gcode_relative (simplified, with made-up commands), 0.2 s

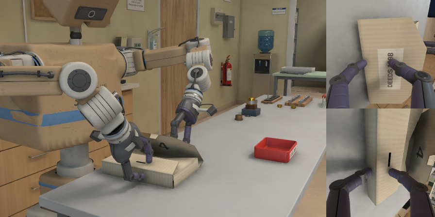R 401 -191 38, 2 68 -74, 2 74 68, 30, tips 0 -24 146, 0 23 146. L 407 -26 49, -1 -67 -74, -1 -74 67, 41, tips 0 23 146, 0 -34 149. Base. Camera 826 -891 338, -46 87 -19, 88 47 0

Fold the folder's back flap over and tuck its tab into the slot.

T1 G91 G1 X0.0 Y0.0 Z0.0 A0.0 B0.0 C0.0 S26.6
T1 M100 (thumb) 0.0 1.2 0.0
T2 G91 G1 X-0.4 Y-5.7 Z1.4 A0.0 B0.0 C0.0 S26.0
T2 M100 (index) 0.0 4.5 -1.5
